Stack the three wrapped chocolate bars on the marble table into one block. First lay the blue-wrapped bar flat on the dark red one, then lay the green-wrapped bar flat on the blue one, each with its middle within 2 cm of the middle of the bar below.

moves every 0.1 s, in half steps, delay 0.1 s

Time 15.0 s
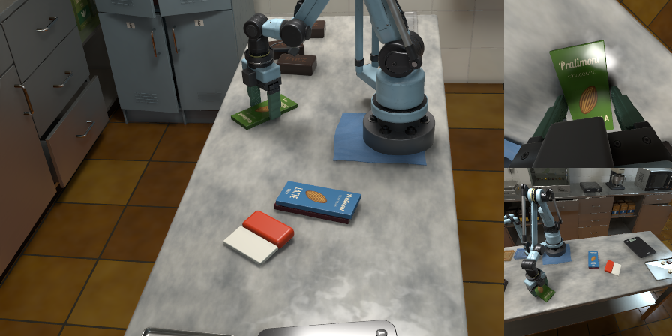C535 R485716605501600500445501583073

hold
hold
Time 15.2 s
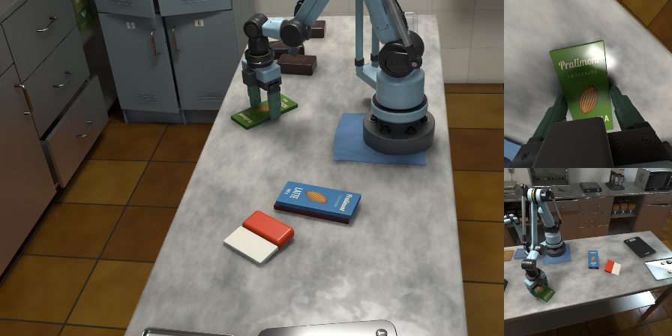C535 R485716605501600500445501583073

hold
hold
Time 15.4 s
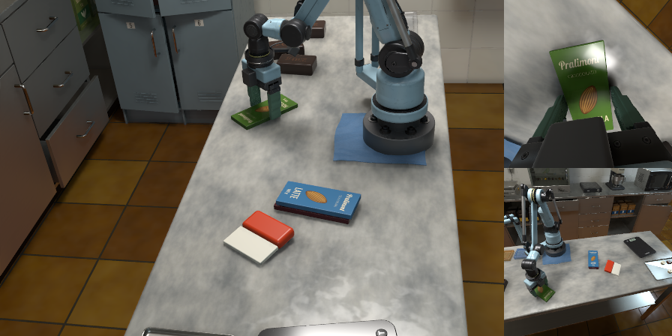C535 R485716605501600500445501583071

R500500500500500500495
hold
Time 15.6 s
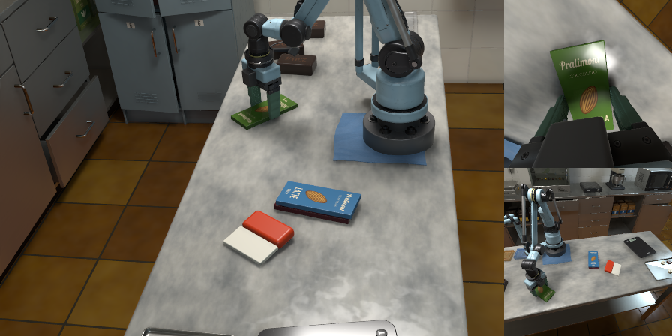C535 R485716605501600500445501583069

hold
R500494500
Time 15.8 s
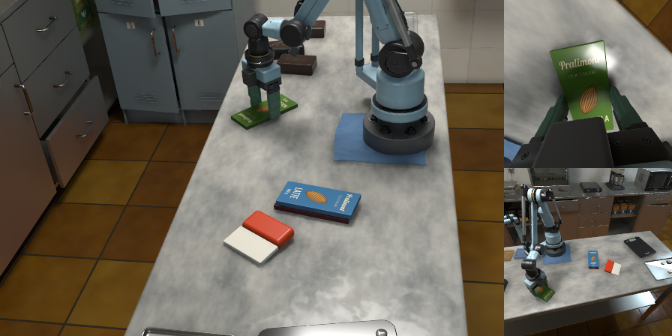C535 R485716605501600500445501583069

R500484500
R502468498500502500500
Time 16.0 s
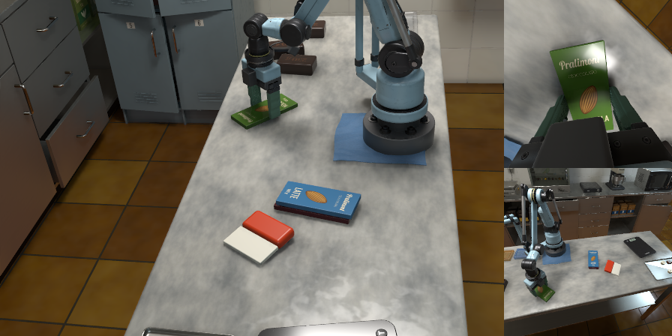C535 R485715605501600500445501583069

R502448492500506500500
R507432474500514500500
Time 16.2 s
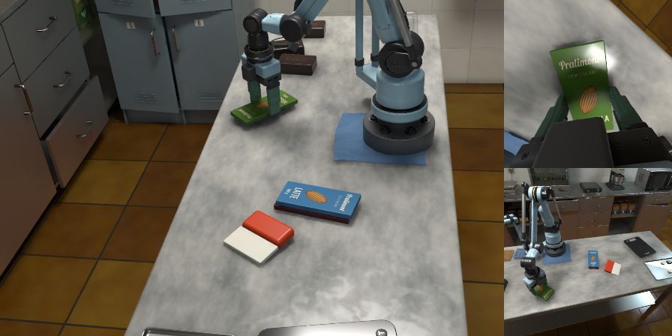C535 R485712605501600500445501584069

R513426447500522500500
R522440421500530500500
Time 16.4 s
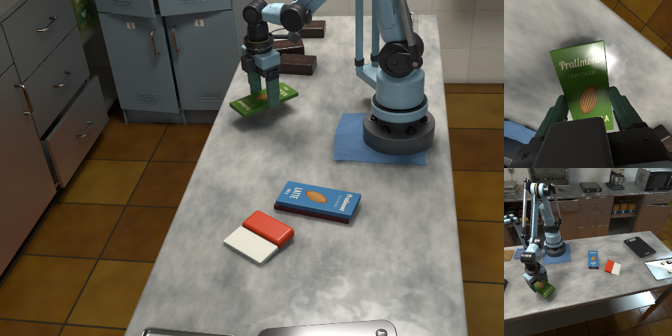C535 R486704602501600500450501587069

R526464400500532502500
R530486390500534502500
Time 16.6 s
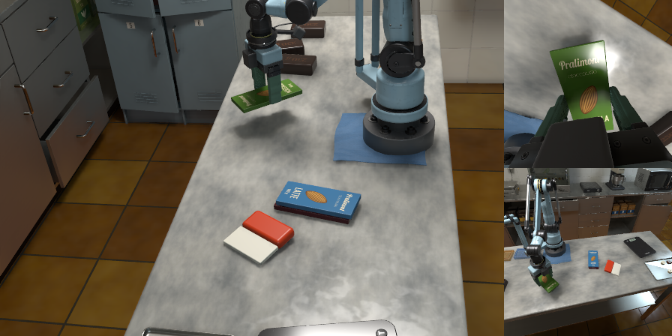C535 R488699593501600500460500592069

R530496384498534500500
R530500386498534500500
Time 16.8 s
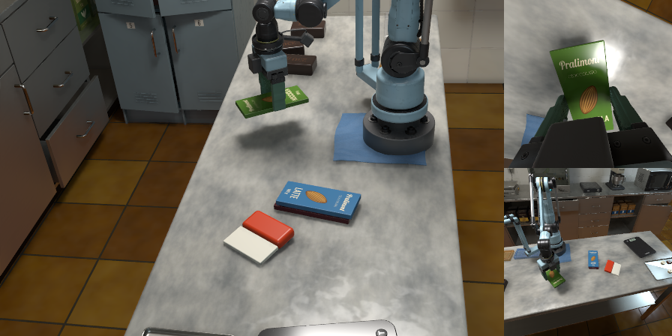C535 R492698582500600501471499596069

R530500386498534500500
R532500384498534500500
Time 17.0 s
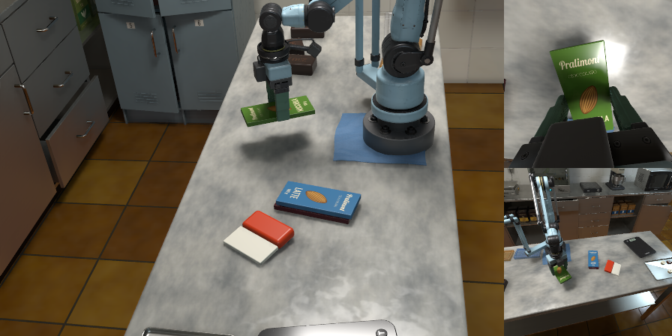C535 R494698571500600500483500598069

R530500384498534500500
R529500382498534500500
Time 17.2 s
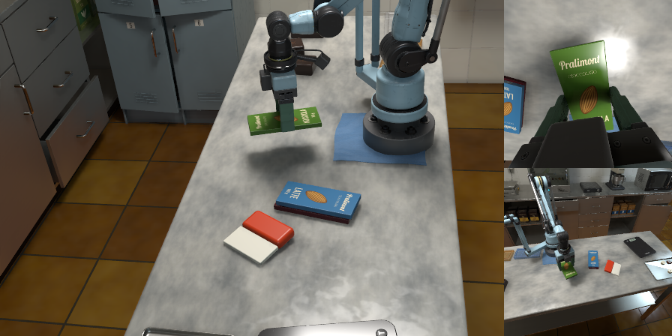C535 R498698559500600500494500600069

R529500382498534500500
R531500382498534500500
